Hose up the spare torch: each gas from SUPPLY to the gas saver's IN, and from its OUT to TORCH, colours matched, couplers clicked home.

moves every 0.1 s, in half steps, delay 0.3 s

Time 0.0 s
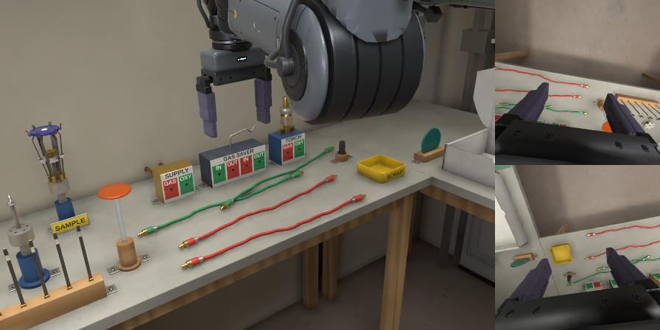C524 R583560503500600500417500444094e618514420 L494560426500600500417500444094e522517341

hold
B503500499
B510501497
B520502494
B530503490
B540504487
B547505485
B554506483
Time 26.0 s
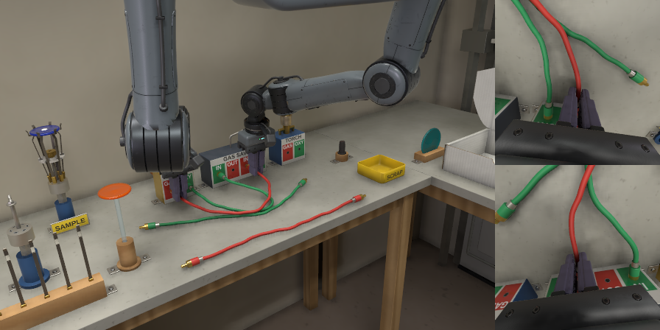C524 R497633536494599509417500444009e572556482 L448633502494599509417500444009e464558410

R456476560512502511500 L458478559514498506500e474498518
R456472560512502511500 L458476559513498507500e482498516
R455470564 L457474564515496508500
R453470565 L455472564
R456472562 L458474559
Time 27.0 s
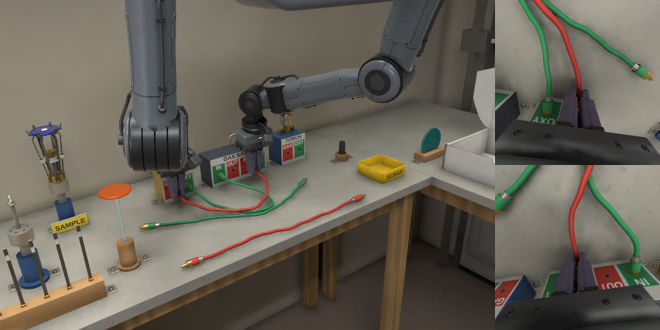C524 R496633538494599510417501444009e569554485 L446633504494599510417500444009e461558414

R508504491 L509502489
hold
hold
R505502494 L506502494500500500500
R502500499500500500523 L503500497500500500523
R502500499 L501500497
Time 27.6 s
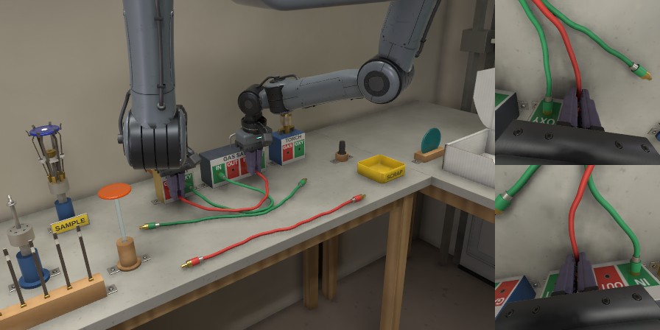C524 R496633538495600509417501444009e571555483 L446633504495599509417500444009e462558412

R502500499
L503500497500500500500
hold
hold
hold
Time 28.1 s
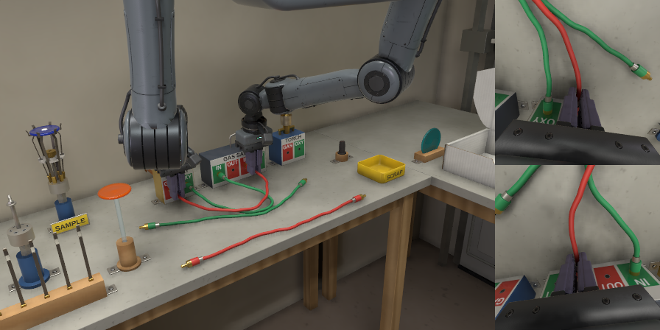C524 R496633538495599509417501444009e570555483 L446633504494599509417500444009e462558412

hold
R500496500 L500496500
R504472499500504500500 L499470496500494500500
R511448496500512500500 L497446490500486500500
R528452489500528500500 L495452478500470500500
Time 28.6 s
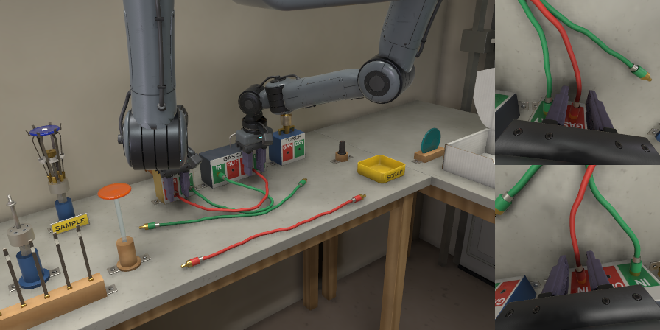C524 R496633538495600509417501444032e570555483 L447633504494599509417500444032e462558412

R543470483500544500500 L490470469500454500500
R548486481500550500500 L488488462500446500500
R549496483502550499500 L489498464500446500500
R549502483502550499500 L489502464498446501500
R551504482500552500500 L489504464498446501500
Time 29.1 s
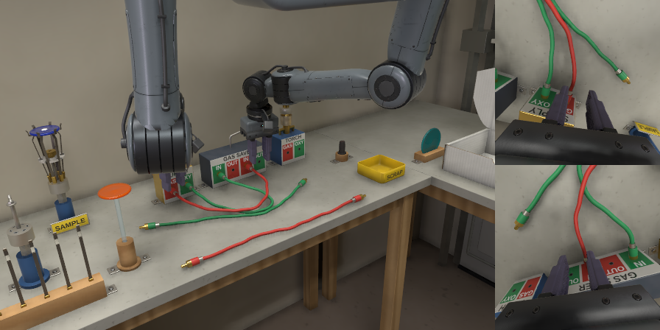C524 R502623536496599510407500462032e576557477 L445623500493599508432500427032e465558407

R548506481500552500500 L489506464500446500500
R547510481500550500500 L489508464500446500500
R549516483500550500500 L489514464500446500500
R547520483499548498500 L489520466500450500500
R538518486499538498500 L493522471500460500500
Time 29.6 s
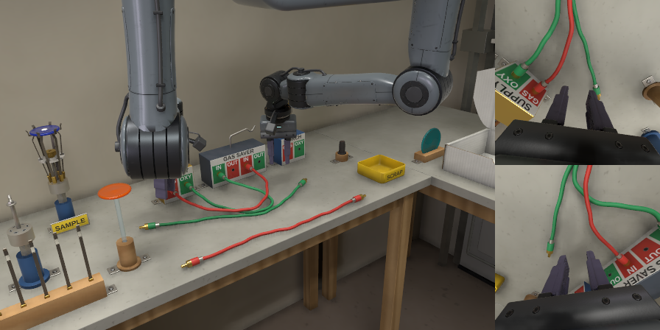C524 R516623531501599511401500511032e586558470 L442623489490599502478500402032e465557400

R527516492500526500500 L495518483501472502500
R511510496502514499500 L498510492499486503500
hold
R500500500500500500500
hold
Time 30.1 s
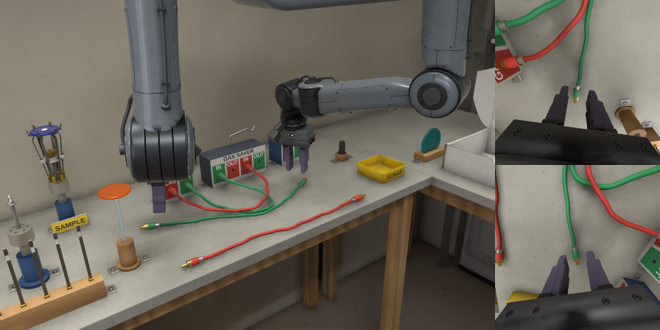C524 R527628527506599509413500549032e592558465 L440628481490599498521501402032e467556397

R500500500
R498502501500500500493 L500502500500500500493
R496516493 L500518500
R495532485 L500534500501502497500
R498546486 L502544499
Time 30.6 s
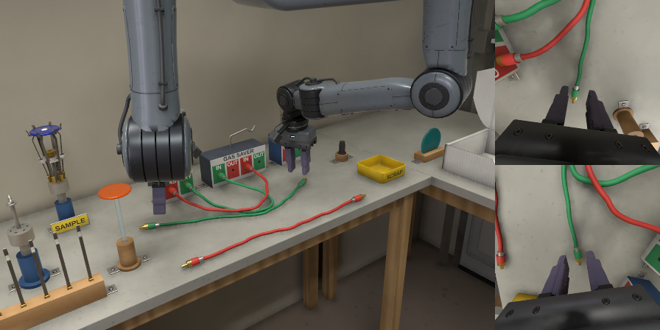C524 R527628527506599509414501550032e592558465 L440628481489599498522500402032e467556397

R500550494501498502500 L503548501
R499540498 L501538502
R499526498500500500475 L500526500500502500475
R500512500 L499514498
hold
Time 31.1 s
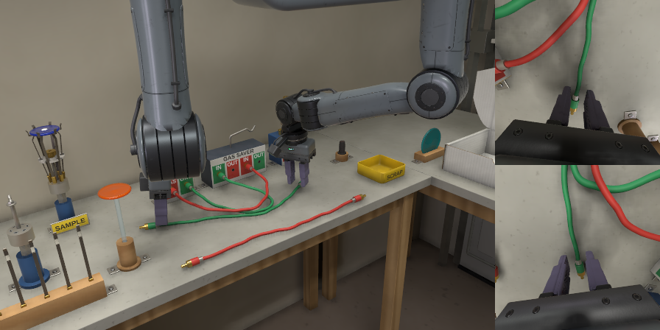C524 R527638524506599509413500550025e590558464 L440638481491600498521500402025e471557400

hold
hold
R502504499500500500500 Le490500495
Le483500493
R503502501 L501502497e484498490
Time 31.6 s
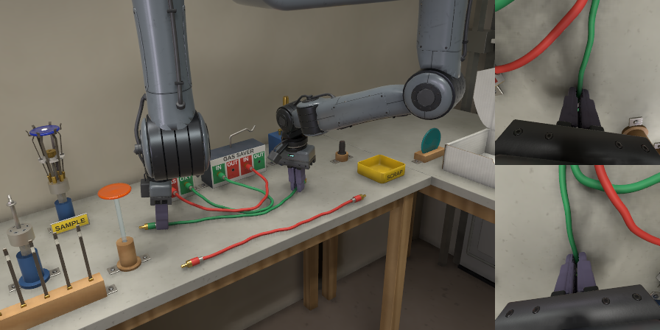C524 R526641524505599509413500550008e588558463 L440641481491600498520500402009e472557401

R503484503500498500500 L514486483e491494471
R504462507500494500500 L532466467500504500500e497488449
R510446512500486500500 L558448465502514499500
R515438521501476502500 L580440475502522499500
R520446525501470502500 L595444496503528501500
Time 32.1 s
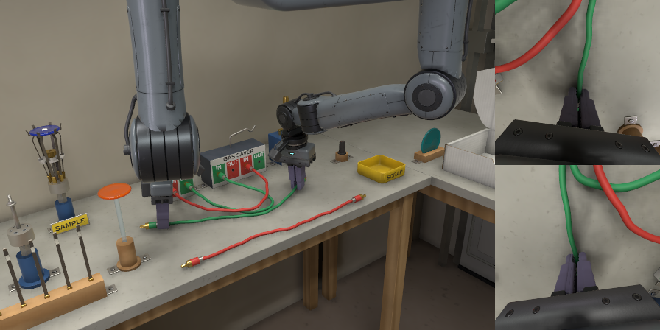C524 R526639525505599509413500549008e589558463 L441640480490600498520500402008e469556398

R525462528500466500500 L605452513504534501500
R524472530500464500500 L606462526504538499500
R524476530501464502500 L607468540504540499500
R525482528501464502500 L599478557506540498500
R526486530501464502500 L595486571505540496500
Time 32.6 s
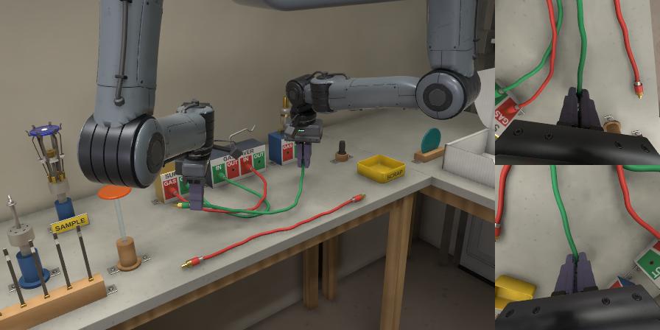C524 R532625531502599511403499524008e594558462 L466624476490599504494503400008e457552386

R525492532501464502500 L589496585505540496500
R525498534501464502500 L581502592506538498500
R524504537498464501500 L570508598505536496500
R523510539498466501500 L564514599503536497500
R522518543501466502500 L561516602503536497500
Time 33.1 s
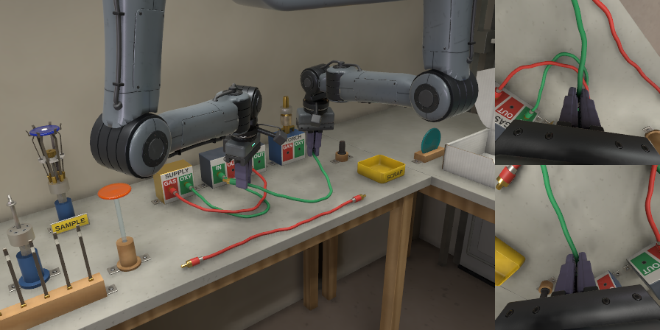C524 R539621539496599510401497489008e591558458 L493620494494599512457508410008e454556405

R518524545501464502500 L555518604505536496500
R505528551501466502500 L545524605505536496500e544484595
R491532557501470502500 L530528604505534496500
R484526549500480500500 L505526582503526497500
R483518533500488500500 L487522552501516497500
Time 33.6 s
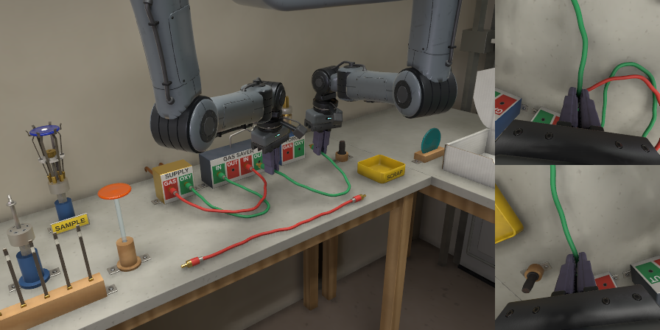C524 R544626551491599507410495456008e584558464 L510625522502599516429512431008e471557430

R487512512 L484516522
L493506504500502500500
hold
hold
hold
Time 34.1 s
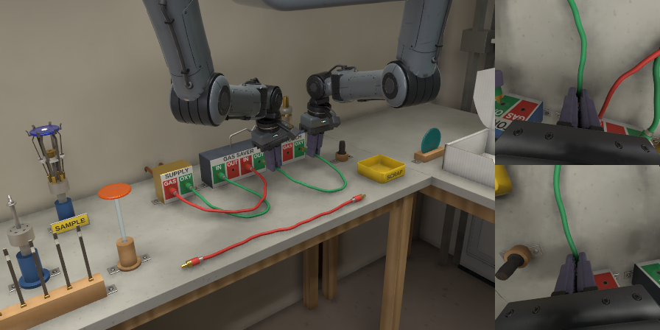C524 R541631560490599506418495443008e581557477 L510631538507598516418515444008e476552448

R494506508 L490508509e492494513
R492512515498500501500 L483514518501500502500e487490525
R491508518 L483510520e490490522
R492502513 L490502514
R490498514 L490500514502498499500
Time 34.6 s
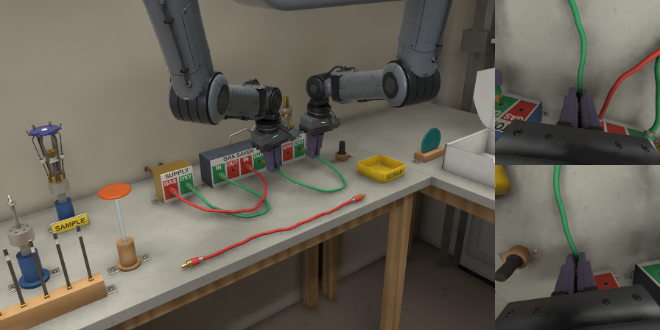C524 R541632561490599506418495444008e581557478 L510631539506598516418514444008e475552449

R484496522503500501500 L484496522503498501500
R475490535508500504500 L477492532505498503500
R468484546511500507500 L467488544508496504500
R460478554513502508500 L460484552510496505500
R451472565514502510500 L451480564513494507500
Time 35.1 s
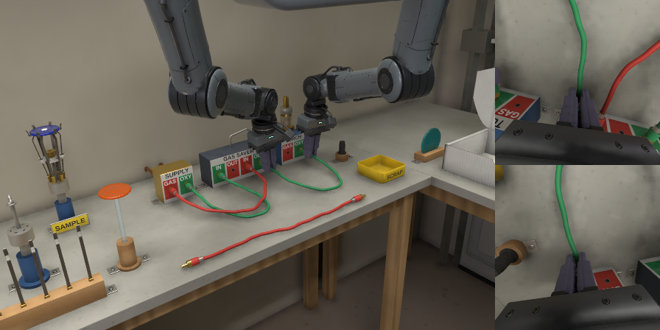C524 R539633564490599505418494444008e579556483 L507633543506598517418514444008e474550454

R449470570516500510500 L448478569513494507500
R451470570516500510500 L449478566513494507500
R453470565516500512500 L451478564
R454472562 L452478561
R468478546509500508500 L466484544508496504500
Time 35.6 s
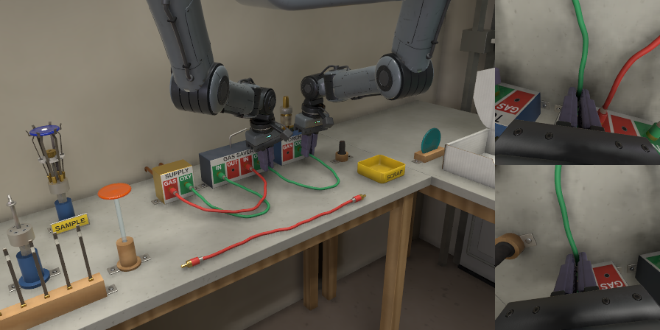C524 R537633566490599507417495444009e578554487 L506633545505598518418514444009e474548457

R483486526503500503500 L481490525503498503500
R494494508500500500500 L494496506501500502500
R505502494497500499500 L504500492498502501500e497506490
R506504492 L505502490e494502495
hold
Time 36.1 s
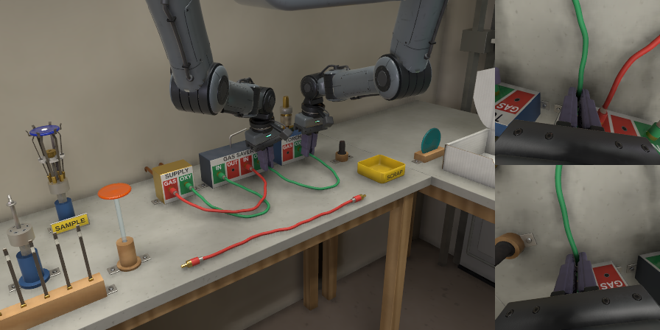C524 R537633566490599505417494444009e578555487 L506633545506598517419514444009e474548456

R504504492
L505502490497500499500
hold
hold
R503502495 L503500495500500500500
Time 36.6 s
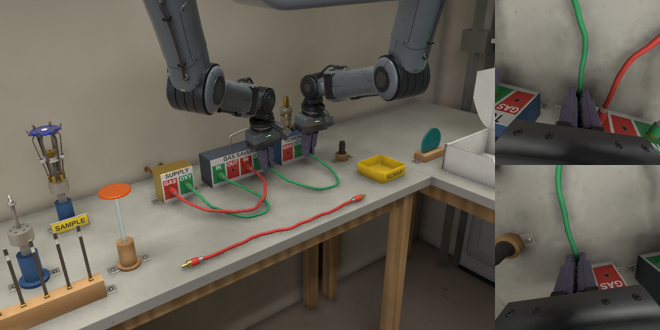C524 R537633566490599505418494444009e579555485 L506633545506598516418514444009e474549455

R500500500500500500523 L499500498500500500523
R500500500
hold
hold
hold
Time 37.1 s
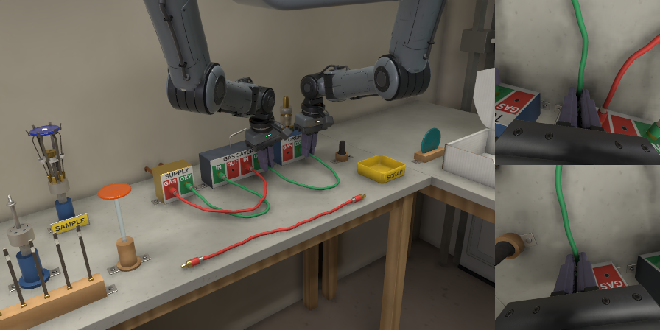C524 R537633566490599505418494444009e579555485 L506633545506598516418514444009e474549456

hold
R499496498500502500500 L499496498
R501472491500506500500 L495472489501494502500
R506450479502514499500 L489450470501486502500
R515454453501532497500 L475456432499472503500
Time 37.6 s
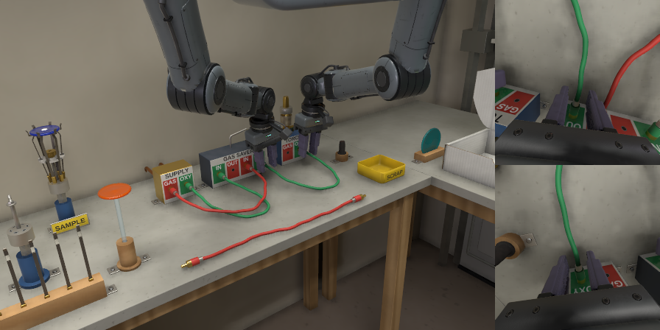C524 R537633566490599505417494444032e579555485 L506633545506598516418514444032e474549456

R520470431499548498500 L460472399497456503500
R524486421499552498500 L457486383495450504500
R524496423499554498500 L457494383495450504500
R526498427499554498500 L457500383496448501500
R525500425499554498500 L455502382496448501500
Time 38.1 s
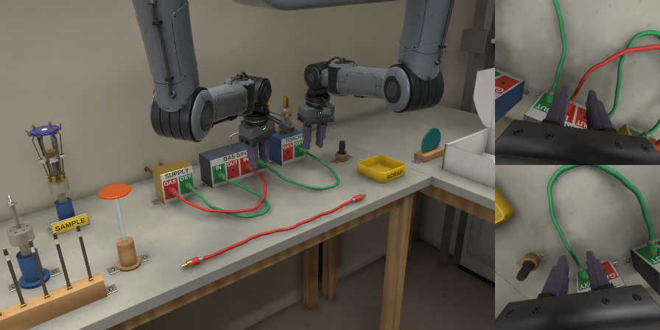C524 R541623555493599508405496469032e580558471 L499623528500599516435512425032e469556438

R522504422499554498500 L455504382494448502500
R523504426501552497500 L457506383494450502500
R525504425499552498500 L459506383494450502500
R524506423499554498500 L459506383494450502500
R522508424499554496500 L457508383494450502500
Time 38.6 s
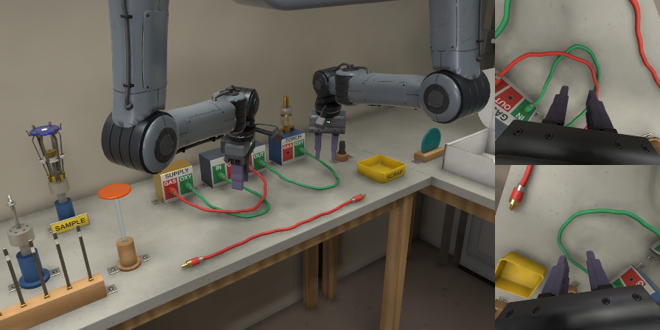C524 R547623534499599510402497521032e593557453 L487623495492599509479508403032e457557410

R525510425497552497500 L460512385496450499500
R525516425497552499500 L460516385496450499500
R523518426499550498500 L463520388496452499500e516458405
R518518442499540498500e531484484 L471518413496462499500
R513514462500528500500 L480514443497474499500
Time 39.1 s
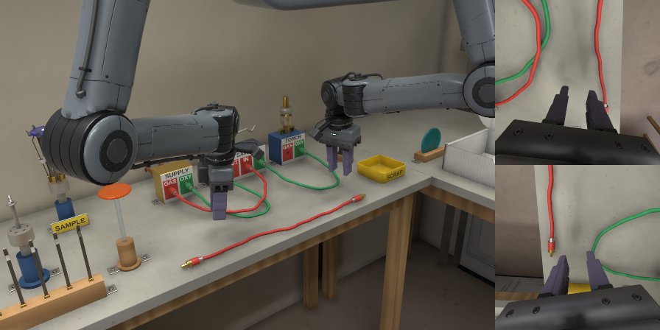C524 R554625513506599508426500567032e609552445 L476625462490599500527503404032e447549386

R507506483500514500500 L490508476500488500500
L496502493
L496500501499500503500
hold
hold
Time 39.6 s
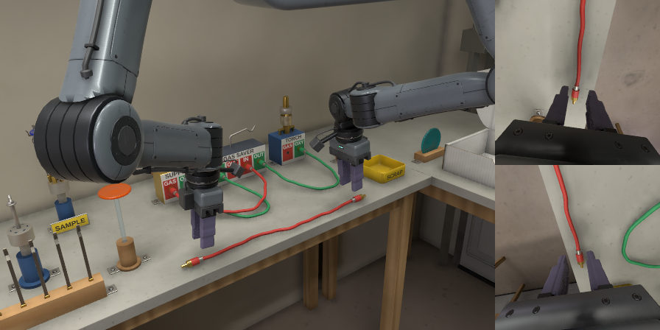C524 R558628501509599505447500585032e616548440 L470629445492600495551500414032e455541367

hold
hold
R500518500500500500493 L500516500499500498493
R500538500 L500536500499498498500
R501548497500502500500 L504546499
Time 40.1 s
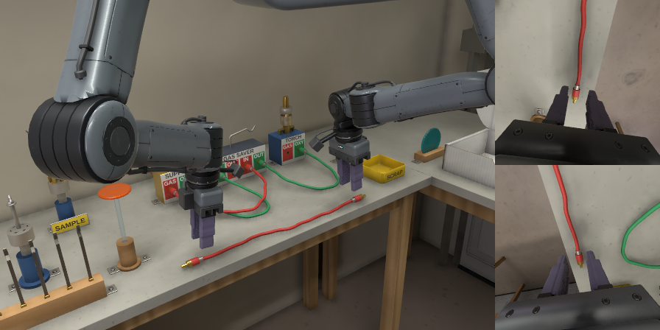C524 R558628501509599505447500585032e616548440 L470629445491599495551500414032e454541368

R500548500 L503546501500498500500
R498540501 L501536502
R498526501500500500475 L501524502502498499475
R500512500 L500512500
hold
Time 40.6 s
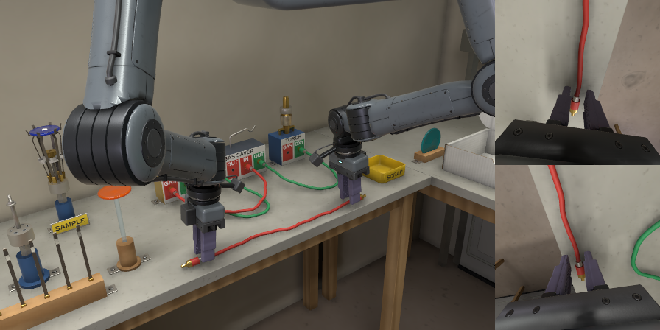C524 R558639501509599505448500585025e609550437 L470639445492599494553499415025e462543369

hold
R502500499 L502498499
R499474504500494500500 L502474508498506501500e475500501
R494444514500484500500 L507446523500514500500e450500507
R485434534500468500500 L516436552500528500500e434510531
R479440546500454500500 L526440571500542500500e434520558
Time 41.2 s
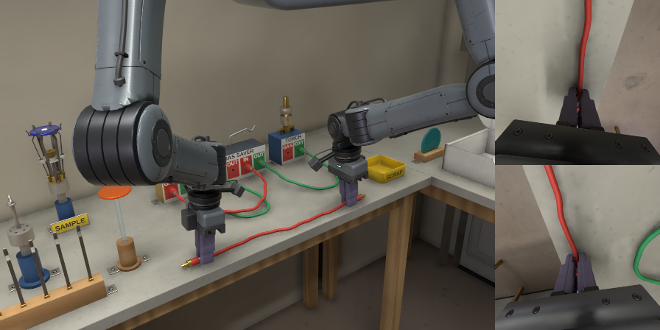C524 R558641501509599505448500585009e607551437 L470641445492600495553500415009e464544370

R479454553500446500500 L532452582500550500500e453526571
R480468550498444501500 L534466582499554498500e480528571
R479476548498446501500 L536474583499554498500e502530568
R478480551500446500500 L537480585500552500500e515528569
R477486553500446500500 L536486589500552500500e526526569
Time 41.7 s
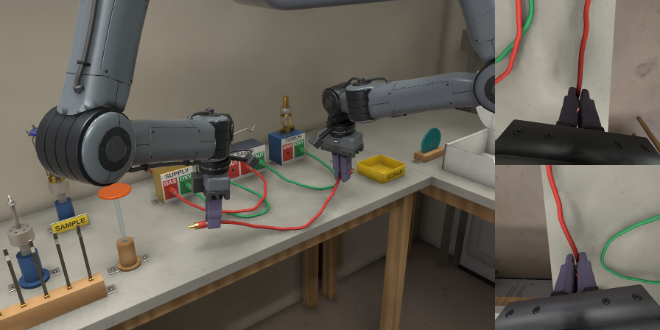C524 R554626511507599508422500563009e613551445 L475626460490599498524500403009e448548381

R475492556500446500500 L534490590499552498500e537524570
R474500558500446500500 L535498594501552497500
R473508561500446500500 L537506598502552499500
R470514564501444502500 L533514605500554500500
R467520569501444502500 L529522608500554500500
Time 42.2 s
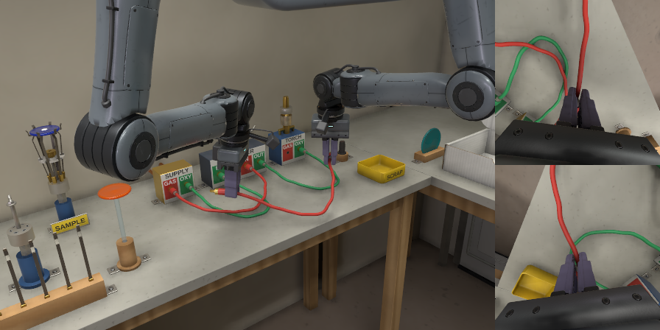C524 R547621525502599510401500514009e602555449 L485621484490600502473500404009e452555401

R462528575500446500500 L521528609502550499500
R457534576500450500500 L507532605502548499500
R461530564501464502500 L490530581501536497500
R470524545501478502500 L481524548501520497500e498490547
R485514519500490500500 L486514517500508500500e493494523
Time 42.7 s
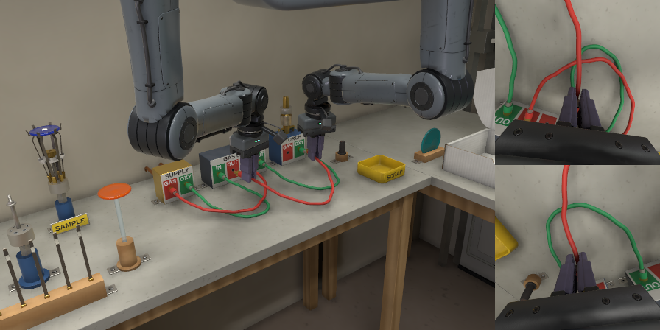C524 R539626544496600509408500461009e589558464 L494626513493599507429500429009e464558426

L493504504
R502500499
hold
hold
hold
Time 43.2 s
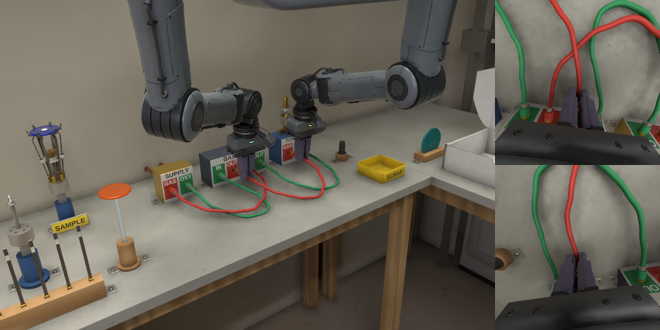C524 R532631554494600508417500444009e583557477 L491631526495600508417500444009e465555438

R495504506500498500500 L492506507
R491510511 L486512515501500502500
R488506516 L487508519
R490500516503500501500 L490502516
R488498514 L490498516502500499500
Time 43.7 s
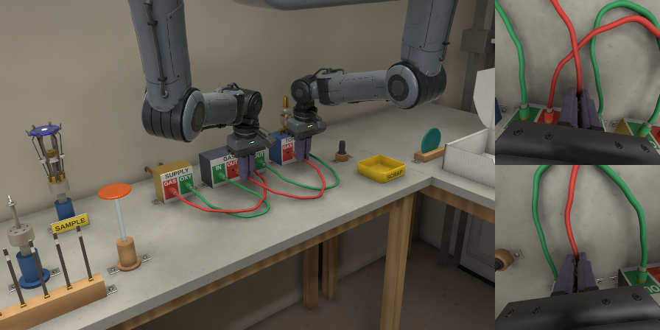C524 R532632554494600508417500444009e583557478 L491632526495600508417500444009e465555439

R485496519503500501500 L485498519503498501500
R476492531506500505500 L478494530505498503500
R467486544509500508500 L469490541508498504500
R462478552511500507500 L462484552510498505500
R453472563514500510500 L454480560513496507500
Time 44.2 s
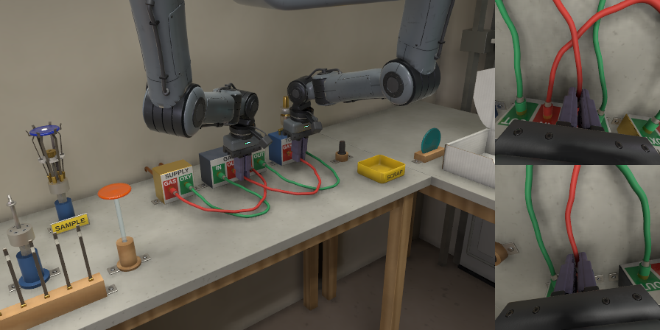C524 R529633558494599509417500444009e581556482 L488633530494599509418500443009e465554442

R450470568514500512500 L449478566
R451470565514500512500 L448476569514494506500
L448476569
R454472560 L454478560
R467478544510500505500 L467482544510498505500
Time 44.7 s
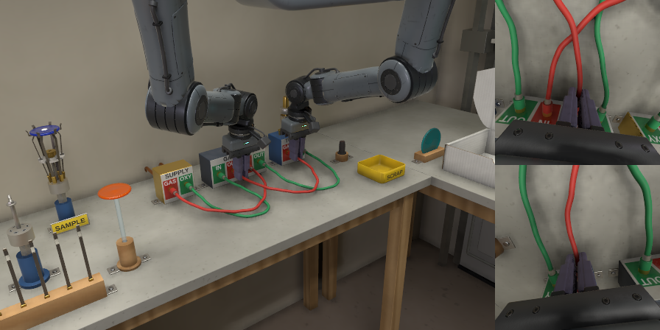C524 R528633560493599510417500444009e579555486 L487633531494599509417500444009e464553446

R482488524505500503500 L481488525505500503500
R495496506500500500500 L494494506500500500500
R504502492497500499500 L504500492498500501500
R505504490497500499500 L505500490498500501500
R505504490
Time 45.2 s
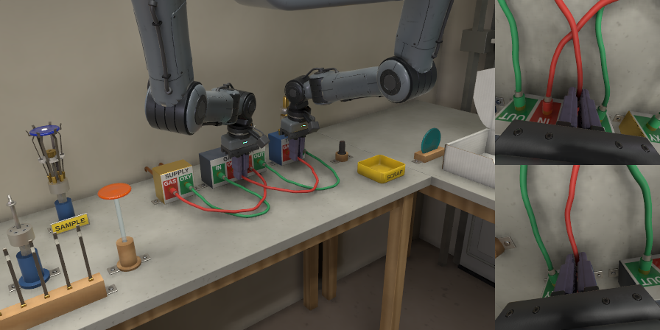C524 R528633560494599510417500444009e580555485 L486633532494599509418501443009e464553445

hold
L505502490
R505504490
R503502495 L503500495
R499502498500500500523 L499500498501500502523
R500500500 L500498500
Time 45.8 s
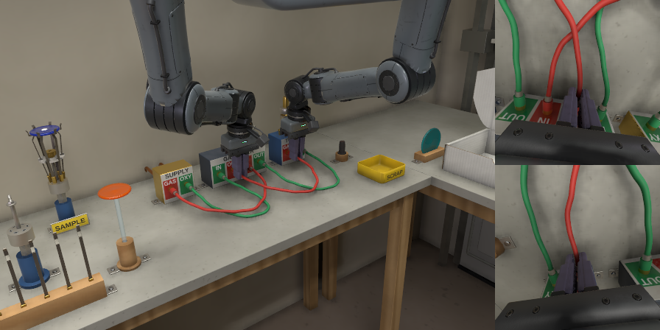C524 R528633560494599509417500444009e581556483 L487633532495600508418500443009e465554443

L500498500500500500500
hold
R500500500
hold
R499496498 L499496498
